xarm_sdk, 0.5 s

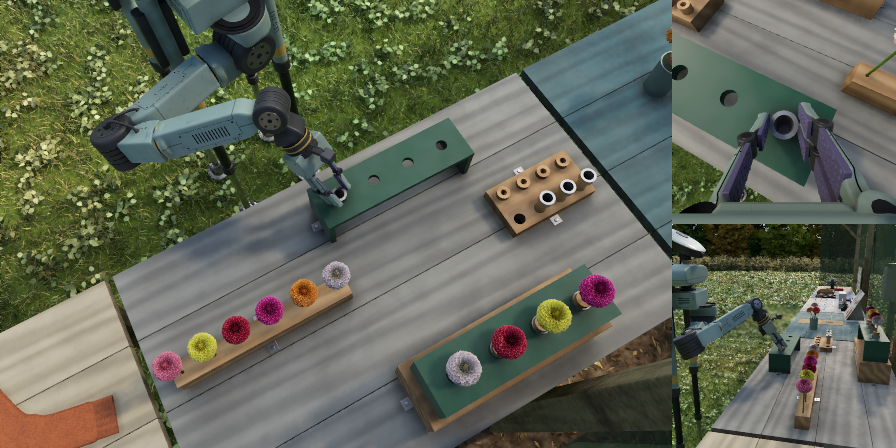R 626 -54 133, 55 16 -82, 28 -96 0, 34. Base. Camera 1048 -328 1212, -31 19 -93, 63 78 -5
arm.set_servo_cartesian([626.2, -53.5, 132.6, -179.9, -35.0, 16.2])
arm.set_gripper_position(239)
base.move(0.0, 0.0, 0.0)

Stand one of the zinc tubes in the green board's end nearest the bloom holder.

arm.set_servo_cartesian([626.1, -53.6, 127.3, -180.0, -35.0, 16.2])
arm.set_gripper_position(311)
